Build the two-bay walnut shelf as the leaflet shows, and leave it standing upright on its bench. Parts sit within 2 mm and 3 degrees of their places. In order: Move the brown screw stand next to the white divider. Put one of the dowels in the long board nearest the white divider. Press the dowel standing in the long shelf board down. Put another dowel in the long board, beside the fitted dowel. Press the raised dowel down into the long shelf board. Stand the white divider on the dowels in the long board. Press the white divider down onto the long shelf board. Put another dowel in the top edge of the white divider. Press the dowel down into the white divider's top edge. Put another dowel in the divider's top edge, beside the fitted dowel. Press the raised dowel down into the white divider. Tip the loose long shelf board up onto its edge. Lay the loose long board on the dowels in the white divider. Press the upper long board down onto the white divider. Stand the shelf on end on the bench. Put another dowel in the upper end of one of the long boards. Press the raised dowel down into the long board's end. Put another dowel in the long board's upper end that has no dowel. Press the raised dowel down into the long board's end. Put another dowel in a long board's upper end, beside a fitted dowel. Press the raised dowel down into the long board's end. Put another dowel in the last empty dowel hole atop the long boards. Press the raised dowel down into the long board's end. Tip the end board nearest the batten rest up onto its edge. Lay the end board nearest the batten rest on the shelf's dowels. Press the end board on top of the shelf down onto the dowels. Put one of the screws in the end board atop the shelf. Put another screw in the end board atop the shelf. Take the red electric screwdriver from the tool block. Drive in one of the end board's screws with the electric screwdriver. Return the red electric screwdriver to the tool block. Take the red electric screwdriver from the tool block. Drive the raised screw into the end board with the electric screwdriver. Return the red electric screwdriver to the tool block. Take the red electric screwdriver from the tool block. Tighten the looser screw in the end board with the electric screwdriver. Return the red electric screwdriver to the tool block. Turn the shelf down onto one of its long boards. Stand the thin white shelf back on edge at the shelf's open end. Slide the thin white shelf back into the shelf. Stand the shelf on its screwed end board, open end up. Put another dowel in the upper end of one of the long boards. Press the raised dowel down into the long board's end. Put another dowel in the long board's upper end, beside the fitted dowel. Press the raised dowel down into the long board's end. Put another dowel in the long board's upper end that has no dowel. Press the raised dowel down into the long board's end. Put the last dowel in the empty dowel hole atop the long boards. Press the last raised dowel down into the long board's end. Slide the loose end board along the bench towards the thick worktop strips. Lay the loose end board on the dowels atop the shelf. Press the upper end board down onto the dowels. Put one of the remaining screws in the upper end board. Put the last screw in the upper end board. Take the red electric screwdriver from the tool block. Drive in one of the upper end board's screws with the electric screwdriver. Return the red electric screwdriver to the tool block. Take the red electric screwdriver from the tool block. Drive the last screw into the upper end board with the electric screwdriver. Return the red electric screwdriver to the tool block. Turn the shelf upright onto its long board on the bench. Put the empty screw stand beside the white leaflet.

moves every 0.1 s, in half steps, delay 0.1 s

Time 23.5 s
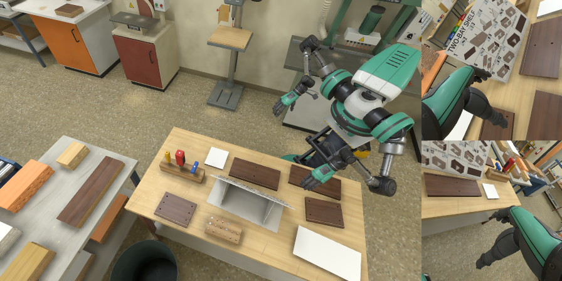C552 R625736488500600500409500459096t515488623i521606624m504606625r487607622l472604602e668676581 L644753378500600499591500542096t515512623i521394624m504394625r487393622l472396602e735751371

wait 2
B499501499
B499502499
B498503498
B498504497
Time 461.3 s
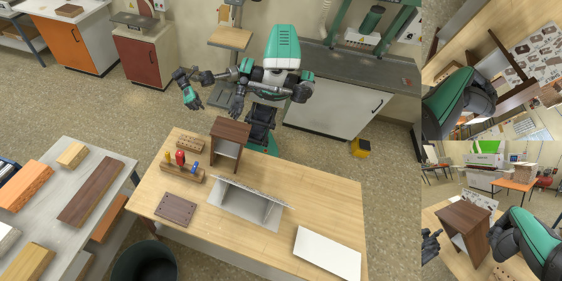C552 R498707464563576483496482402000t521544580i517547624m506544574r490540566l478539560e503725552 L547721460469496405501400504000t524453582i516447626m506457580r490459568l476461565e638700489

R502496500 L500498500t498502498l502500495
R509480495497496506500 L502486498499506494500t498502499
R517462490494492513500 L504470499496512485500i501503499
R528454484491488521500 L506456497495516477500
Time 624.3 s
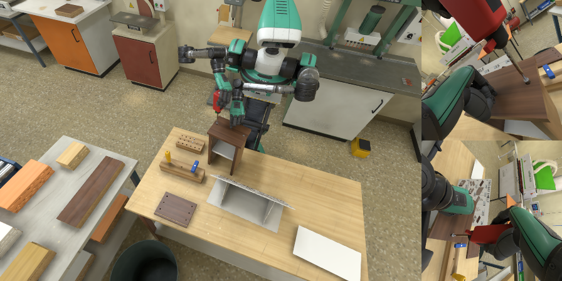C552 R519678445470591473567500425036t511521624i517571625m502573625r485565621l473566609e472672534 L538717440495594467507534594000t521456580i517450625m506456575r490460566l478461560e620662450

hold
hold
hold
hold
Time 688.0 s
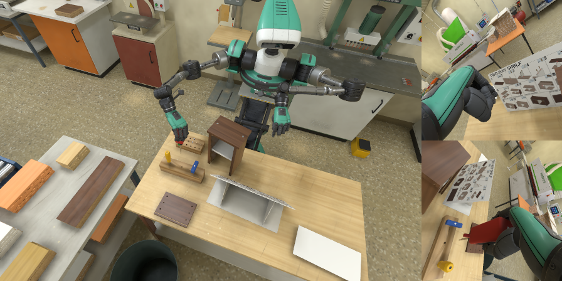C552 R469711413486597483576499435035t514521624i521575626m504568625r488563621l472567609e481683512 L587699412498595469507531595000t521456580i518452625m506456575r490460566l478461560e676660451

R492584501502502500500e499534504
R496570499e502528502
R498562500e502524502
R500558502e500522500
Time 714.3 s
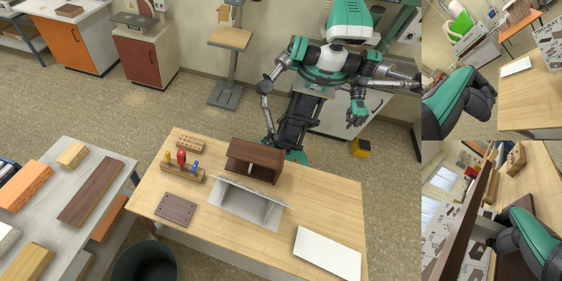C552 R575776427472499404406524527010t511533624i521556624m504559626r488563622l473564609e595716522 L685699427498595469507531595000t521456580i518452625m506456575r490460566l478461560e774660467

Rt500499500i500501500m500501500r500501500l500501500 L502458502
Rt500499500i500501500r500501500l500502500 L500452502
Rt501499500i500502500m500502500r500502500l500502500 L500458502
Rt501499500i500502500m500502500r500502500l500502500 L502472500
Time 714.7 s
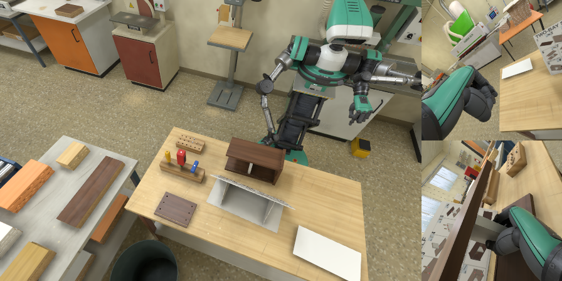C552 R575775427472499404407525527015t510530624i521558624m504561626r487565622l473566609e595716523 L685691428498595469507531595000t521456580i518452625m506456575r490460566l478461560e774657468

R501500504t501495499i500506500m500505499r500506500l499505500
R506500519t503490500i500512501m500510500r500510500l499510500
R511500536t503488500i500517501m500513500r500513500l499513500
R512500548t503492501i500512501m500509500r500507499l500508500
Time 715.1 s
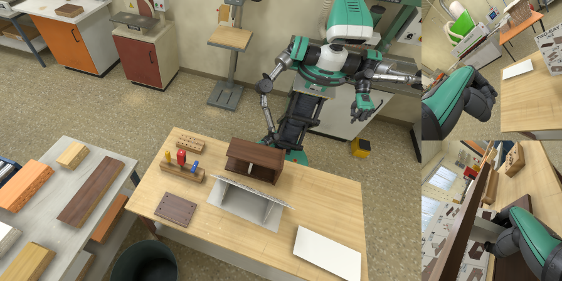C552 R577776431472499404407525527034t513521624i521570625m504571626r487575622l472576609e592715525 L686689428498595470507531595000t521456580i518452625m506456575r490460566l478461560e774656468

R515500556i500505500r500502499l500502500
R519500571t501500500r500498500
R522496580496502499500
R519474573489506494500l500499500e469484532
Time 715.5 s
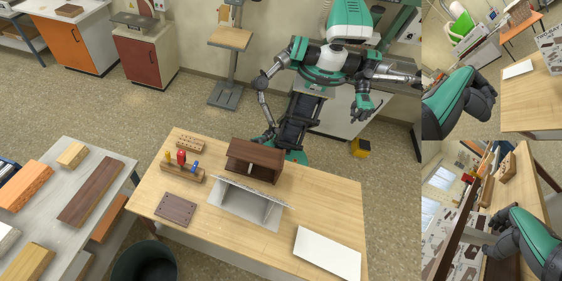C552 R580775445472499404407526527042t515518624i521575625m504575625r487576622l472579609e586714532 L686689428498595469507531595000t521456580i518452625m506456575r490460566l478461560e774656468

R512448560481510487500
R505426541476512483500
R501416526473514478500
R499410520471516478500
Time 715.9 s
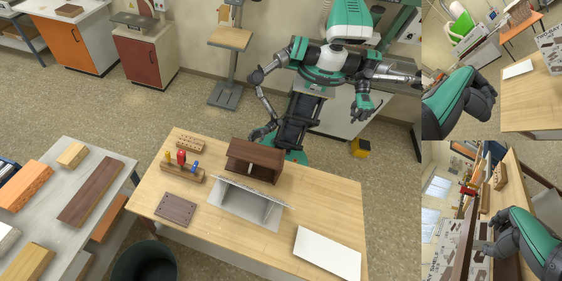C552 R582761455463489408414541529042t515518624i521575625m504575625r487576622l472578609e579708539 L686689428498595469507531595000t521456580i518452625m506456575r490460566l478461560e774657468

R497406520470516480500
R497400522472516480500
R497392524474514482500
R497386526476512485500
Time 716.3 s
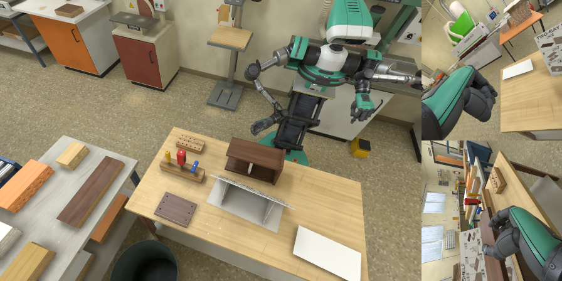C552 R581740460451478416425559529042t515518624i521575625m504575625r487576622l472578609e574702545 L686689428498595470507531595000t521456580i518452625m506456575r490460566l478461560e774657468

R495386526478510487500e480458528
R491390521476512487500
R486396516474514484500
R479406509472514482500
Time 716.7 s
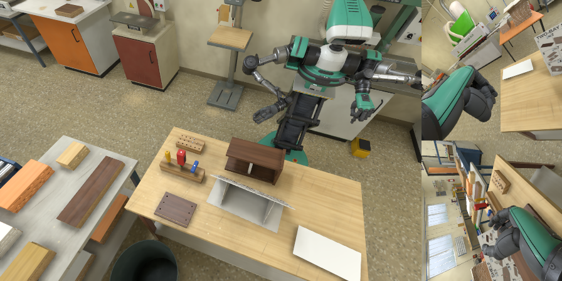C552 R579716465441470425434572523042t515518624i521575625m504575625r487576622l472578609e571694551 L686689428498595469507531595000t521456580i518452625m506456575r490460566l478461560e774657468

R473418505470514480500
R471424502468516480500
R471428502468516480500
R472434500470514482500
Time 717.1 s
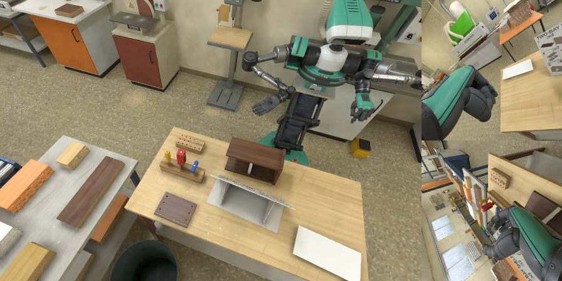C552 R572700467428465440448585512042t515518624i521575625m504575625r487576622l472578609e570690553 L686689428498595469507531595000t521456580i518452625m506456575r490460566l478461560e774657468

R472442498470514482500
R471452494470514480500
R469462490470514480500
R469468488470514480500
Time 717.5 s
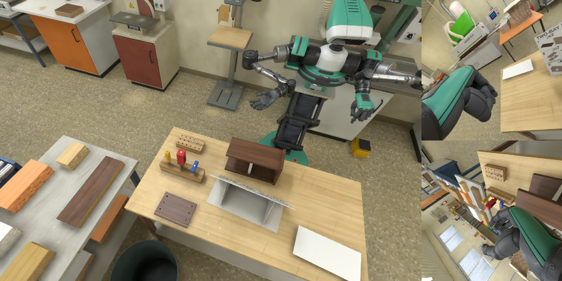C552 R566689466418465455462592498042t515518624i521575625m504575625r487576622l472578609e570688552 L686689428498595469507531595000t521456580i518452625m506456575r490460566l478461560e774657468

R469468488470516482500
R469468488468516482500
R469468488468514480500e501488492
R469466490470514480500
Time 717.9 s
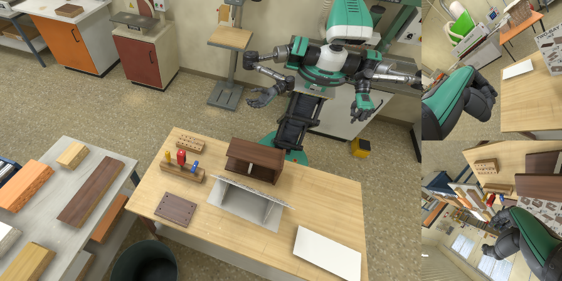C552 R559683464409469473474594480042t515518624i521575625m504575625r487576622l472578609e570686550 L686689428498595469507531595000t521456580i518452625m506456575r490460566l478461560e774657468

R469466492472512482500
R481482493483508490500
hold
hold
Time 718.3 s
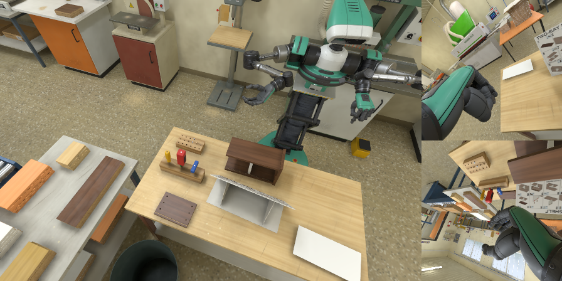C552 R554679463405474483480593469042t515518624i521575625m504575625r487576622l472578609e571685548 L686689428498595469507531595000t521456580i518452625m506456575r490460566l478461560e774656468

hold
R482482496487506492500
R465466489474512484500
R455456486470514480500
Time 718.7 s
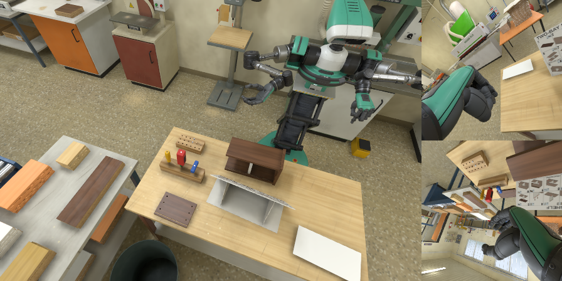C552 R550675463403478490483591461042t515518624i521575625m504575625r487576622l472578609e571685547 L686689428498595469507531595000t521456580i518452625m506456575r490460566l478461560e774656468

R452454484470514480500
R452452484470514480500
R454452484470514480500
R462452485470514480500
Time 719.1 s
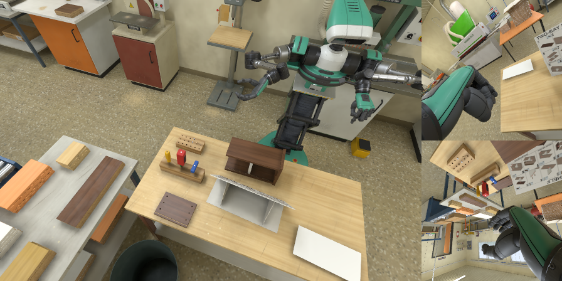C552 R540666460400492504491582444042t515518624i521575625m504575625r487576622l472578609e573682542 L686689428498595469507531595000t521456580i518452625m506456575r490460566l478461560e774656468

R472452484470514482500
R486452482470514482500
R497452479470514480500
R505454478470514480500
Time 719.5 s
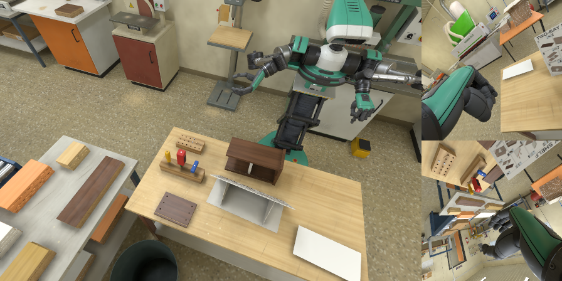C552 R536657456402509515495569428042t515518624i521575625m504575625r487576622l472578609e576677534 L686689428498595469507531595000t521456580i518452625m506456575r490460566l478461560e774656468

R507454481470514480500
R510458483470514480500
R516466486470514480500
R526476489472514480500
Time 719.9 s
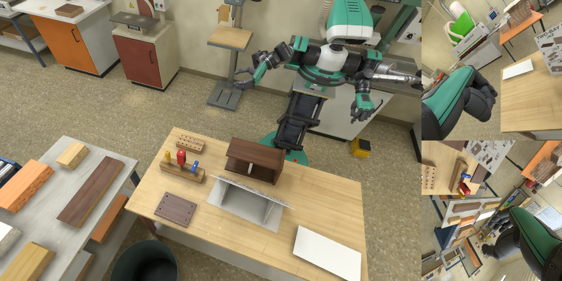C552 R539649453406528521496552415042t515518624i521575625m504575625r487576622l472578609e582671526 L686689428498595469507531595000t521456580i518452625m506456575r490460566l478461560e774656468

R531484492473514478500
R537490493473514478500
R539492495473514478500
R539492495473516478500e509494493
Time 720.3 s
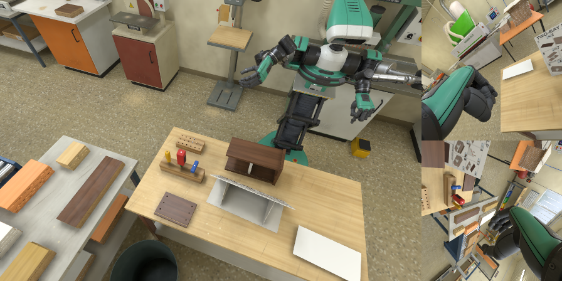C552 R546647451415547523494534406042t515518624i521575625m504575625r487576622l472578609e585670523 L686689428498595469507531595000t521456580i518452625m506456575r490460566l478461560e774656468

R539492495473516478500
R539492495473516476500
R541494495473514476500
R545494496473514476500
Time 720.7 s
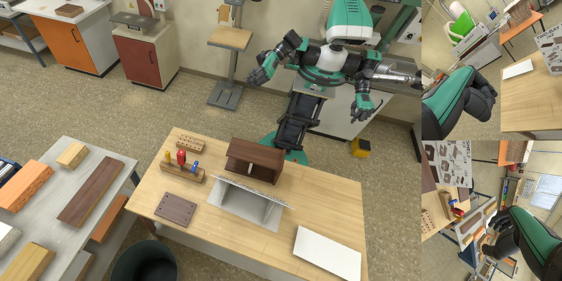C552 R555647450427565521487516402042t515518624i521575625m504575625r487576622l472578609e587669521 L686689428498595469507531595000t521456580i518452625m506456575r490460566l478461560e774657468

R549494496473516476500
R555492495475516475500
R559494494475514475500
R562494492475514475500
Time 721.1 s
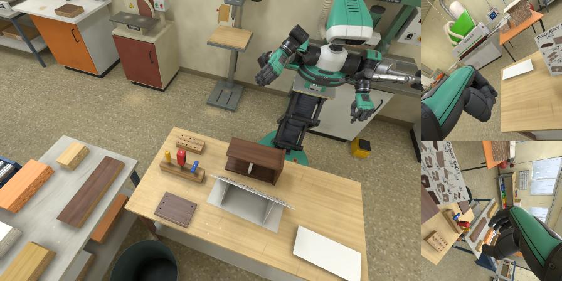C552 R567646448442581513478500403042t515518624i521575625m504575625r487576622l472578609e589670518 L686689428498595469507531595000t521456580i518452625m506456575r490460566l478461560e774657468

R559494494477514473500
R555494495477514473500
R549494496477514473500e504502497
R545496496478514471500e497498504
